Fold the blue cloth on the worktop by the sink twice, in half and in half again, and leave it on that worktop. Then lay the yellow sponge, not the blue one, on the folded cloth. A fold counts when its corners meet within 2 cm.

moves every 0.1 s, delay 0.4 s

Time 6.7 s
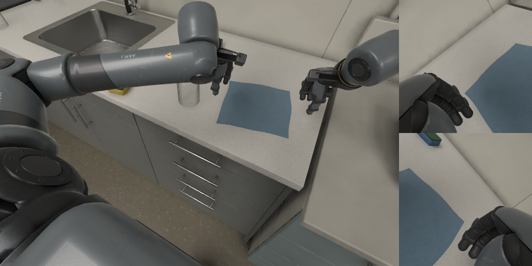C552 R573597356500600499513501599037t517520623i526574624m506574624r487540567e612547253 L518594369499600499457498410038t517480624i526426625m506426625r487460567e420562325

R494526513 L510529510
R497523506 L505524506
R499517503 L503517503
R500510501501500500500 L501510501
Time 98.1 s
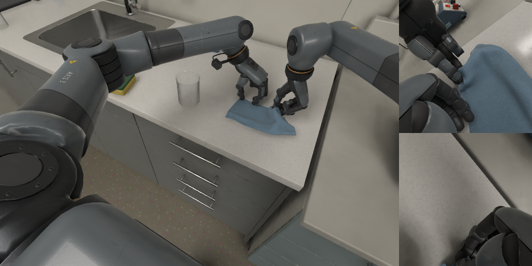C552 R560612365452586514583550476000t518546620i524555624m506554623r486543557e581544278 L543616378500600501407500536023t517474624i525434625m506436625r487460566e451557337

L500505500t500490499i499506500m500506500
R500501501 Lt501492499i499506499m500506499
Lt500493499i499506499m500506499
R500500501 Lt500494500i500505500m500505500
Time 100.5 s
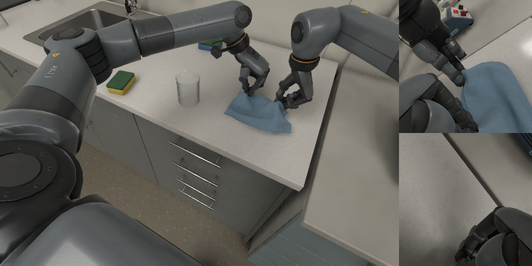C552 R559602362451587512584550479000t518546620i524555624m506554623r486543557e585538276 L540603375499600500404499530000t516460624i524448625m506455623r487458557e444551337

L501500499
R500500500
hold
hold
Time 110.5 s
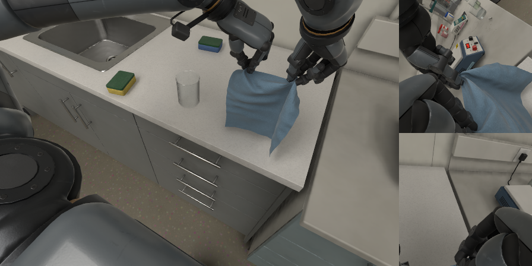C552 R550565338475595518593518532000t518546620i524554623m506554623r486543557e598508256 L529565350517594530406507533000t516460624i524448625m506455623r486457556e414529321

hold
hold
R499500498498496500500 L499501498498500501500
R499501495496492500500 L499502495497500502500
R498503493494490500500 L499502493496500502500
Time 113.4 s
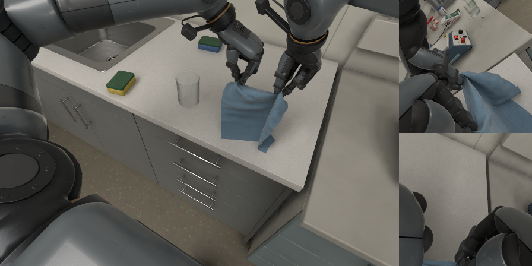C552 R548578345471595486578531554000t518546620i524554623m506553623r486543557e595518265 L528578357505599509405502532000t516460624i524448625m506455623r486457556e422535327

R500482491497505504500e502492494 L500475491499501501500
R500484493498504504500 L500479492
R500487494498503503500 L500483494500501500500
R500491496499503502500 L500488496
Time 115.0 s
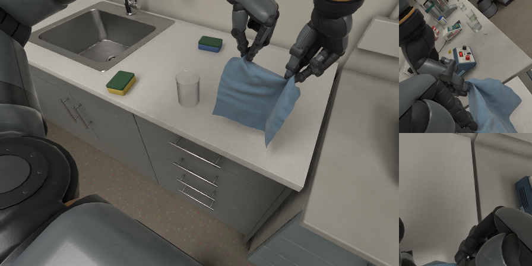C552 R548563338459590486581543540000t518546620i524554623m506553623r486543557e597513261 L527557350504600508406502535000t516460624i524448625m506455623r486457556e423530327

hold
hold
hold
hold
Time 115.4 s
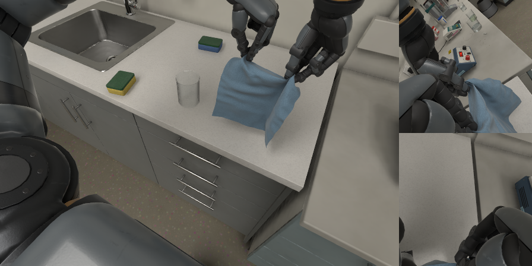C552 R548563338459590486581543540000t518546620i524554623m506553623r486543557e597513261 L527557350504600508406502535000t516460624i524448625m506455623r486457556e423530327

hold
hold
hold
hold
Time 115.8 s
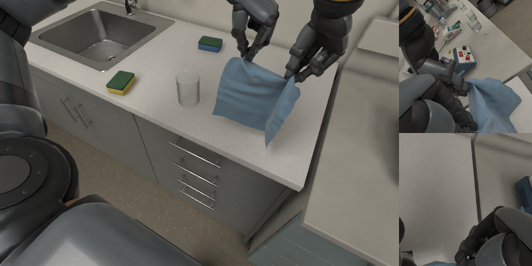C552 R548563338459590486581543540000t518546620i524554623m506553623r486543557e597513261 L527557350504600508406502535000t516460624i524448625m506455623r486457556e423530327

hold
hold
hold
R499500500500497499500 L498502497500496499500e494495495
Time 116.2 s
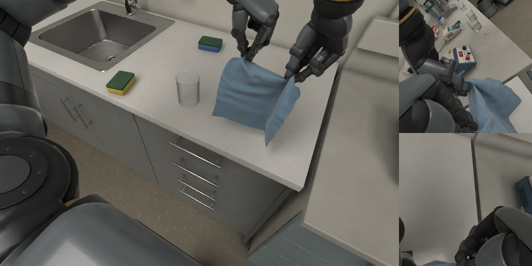C552 R548563338459590486581543540000t518546620i524554623m506553623r486543557e597513261 L527557350504600508406502535000t516460624i524448625m506455623r486457556e423530327

R497500501500494499500 L496504495500492499500
R495500502501492498500 L493505492500489498500
R494500503502490497500 L491506491500486498500
R493501504502489497500 L490507491500485498500
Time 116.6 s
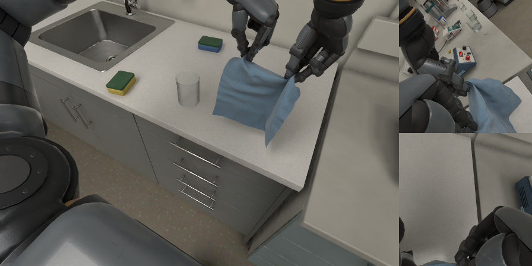C552 R548563338460590485581543541000t518546620i524554623m506553623r486543557e597513261 L527558350505600508405502532000t516460624i524448625m506455623r486457556e421529326

R494501504501490497500 L490507491500485498500
R495501504501490497500 L491507491501485498500
R495502504502489497500 L492507491501485498500
R495503503502489497500 L493507492500485497500
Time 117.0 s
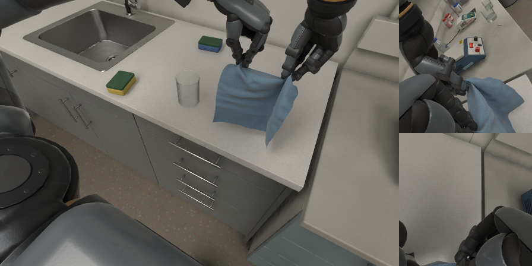C552 R545563340465592482575539553000t518546620i524554623m506553623r486543557e596513262 L523560346506599509401505513000t516460624i524448625m506455623r486457556e414526320

R497505504501491498500 L494508494500486498500
R502511507500495499500 L499515500499492500500
R507519510499500500500 L506523508497498501500
R511524513499503500500 L511526514497502502500
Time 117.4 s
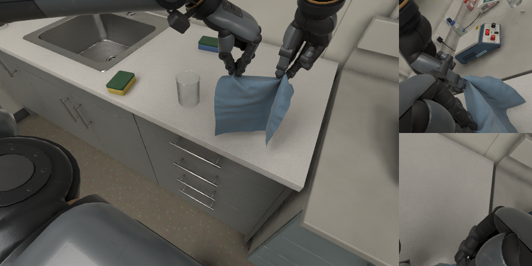C552 R543564341473594479567534566000t518546620i524554623m506553623r486543557e594514263 L520563343507599511401508489000t516459624i524448625m506455623r486457556e406523311

R513525514499504500500 L513525517497504502500
R514523513499505501500 L514523518498505502500
R513522512500506501500 L513522519499506501500
R513519511500507500500 L513519518499507501500e516512516
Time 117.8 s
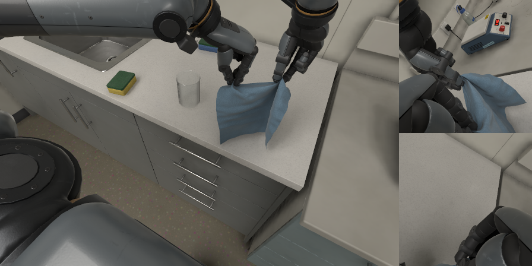C552 R546571345474594477566534567000t518546620i524554623m506553623r486543557e593517266 L521572345505600508402506483000t516459624i524448626m506455623r486457556e408527315

R511517510500506500500 L511517516499506501500
R509514509500504500500 L509513513500504501500
R507510506500503500500 L506510509500503500500
R504505503500502500500 L503505504500502500500
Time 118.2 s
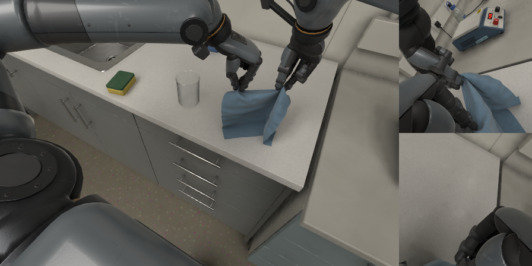C552 R551581351471593478571536560000t518546620i524554623m506553623r486543557e592523268 L527582353503600505400503492000t516459624i524448625m506455623r486457556e416533324

hold
hold
L500499500
hold
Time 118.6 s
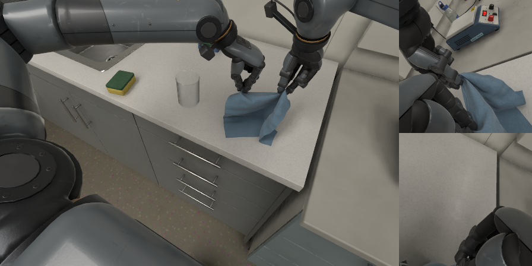C552 R554586354470593479574537557000t518546620i524554623m506553623r486543557e591525270 L530587357503600504400503497000t516459624i524448625m506455623r486457556e420536327

hold
hold
hold
hold
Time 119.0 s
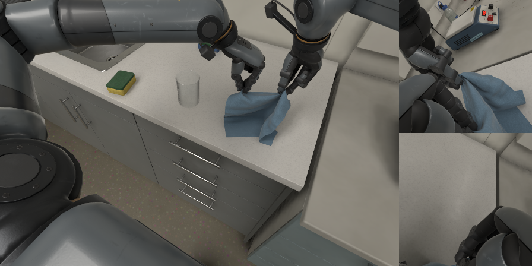C552 R554586354470593480574536557000t518546620i524554623m506553623r486543557e591525270 L530586358503600504400503497000t516459624i524448625m506455623r486457556e421537327

R502492500501503500500 L502491502502501499500
R505483501503506500500 L505482505504503498500
R507474502504509501500 L508474507505505498500
R508470503505510501500 L509468508506506498500
R510468503505511500500 L510466510506506498500
R510470504505511500500 L511467511507506497500
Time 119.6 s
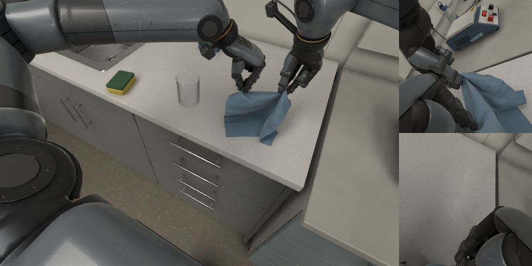C552 R555583354469593482576536554000t518546620i524554623m506553623r486543557e592524269 L531584358504600506400504499000t516459624i524448625m506455623r486457556e421536327

R513476507507510500500 L514473513508506497500
R517482510509510499500 L519479517509507497500e517498508
R521488512510509497500 L524486520510507497500e520500509
R524492514510508497500 L526489521511507497500e524502510
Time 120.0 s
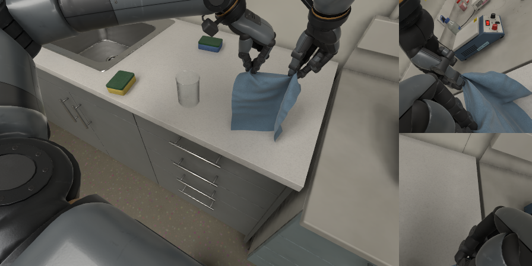C552 R559570356467594494583532544000t518546620i524554623m506553623r486543557e592518267 L536570363508599514401507508000t516459624i524448625m506455623r486457556e425534329

R524494515511507497500 L526491521511508497500
R523495515511507497500 L525492522511507497500
R521497516510507497500 L524493522510506496500
R521499517509505496500 L522496521510505496500
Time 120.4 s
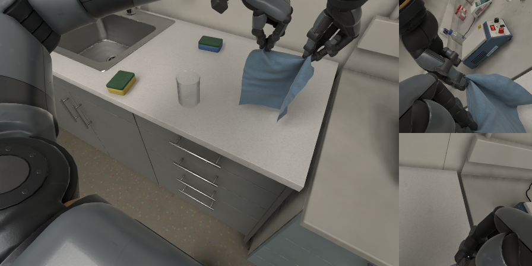C552 R567563362469595511590525536000t518546620i524554623m506553623r486543557e594516264 L545562371515595527402510520000t516459624i524448626m506455623r486457556e435534333

R521503521508503496500 L522501523509503496500
R521507524507501496500i499489496 L522506525507501497500
R519510523506500497500 L520509524506500497500e521505503
R517512520506500497500e495508507 L516510521505500497500e515505502
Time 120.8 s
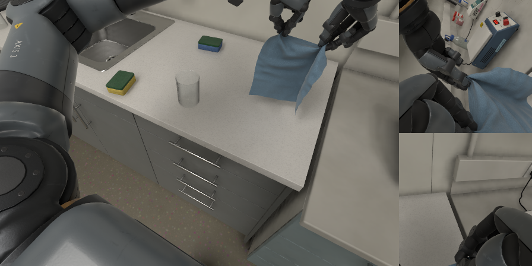C552 R577561370476593529594516529000t518546620i524554623m506553623r486543557e595516264 L556558381523589539406510532000t516459624i524448626m506455623r486457556e445537337

R510513512t502517492m500490495 L510512512503500497500e508505501
R503512504 L503513504e502505501
R500508500 L499508501e499505500
L500502500501500500500
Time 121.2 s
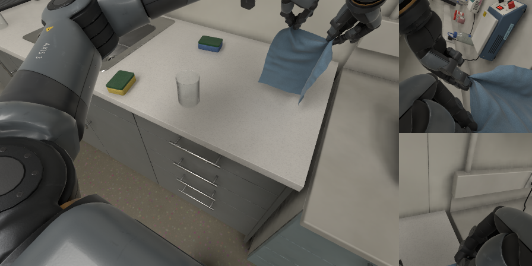C552 R586564380481590538595508529000t518546620i524554624m506553623r486543557e592520267 L565561392528583548407511535000t516459624i524448626m506455623r486457556e455539338

hold
Rm500489495
hold
hold
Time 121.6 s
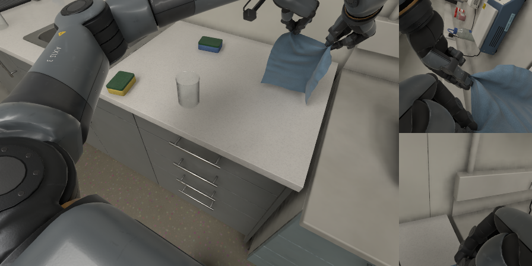C552 R588569382482590540595506529000t518546620i524554624m506553623r486543557e593522268 L567565394529582549407512535000t516459624i524448626m506455623r486457556e455541338

Ri499488495
hold
R500500499
Rt502518491
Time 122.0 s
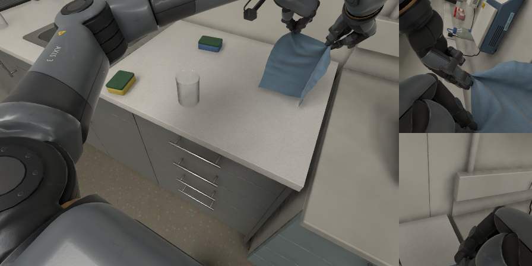C552 R588569382482590540595506529000t518546621i524554624m506553624r486543557e592521268 L567565394529582550407512535000t516459624i524448626m506455623r486457556e455541338

hold
hold
hold
hold
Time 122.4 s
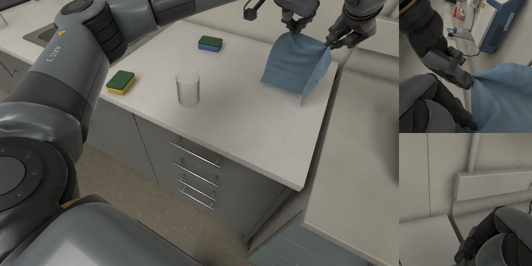C552 R588569382482590540595506529000t518545621i524554624m506553624r486543557e592521268 L567565394529582550407512535000t516459624i524448626m506455623r486457556e455541338

hold
hold
hold
hold
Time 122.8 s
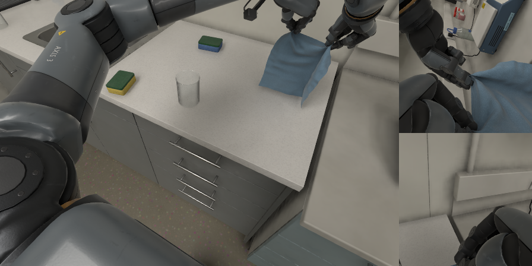C552 R588569382482590540595506529000t518545621i524554624m506553624r486543557e593521268 L567565394529582550407512535000t516459624i524448626m506455623r486457556e455541338

hold
hold
hold
hold
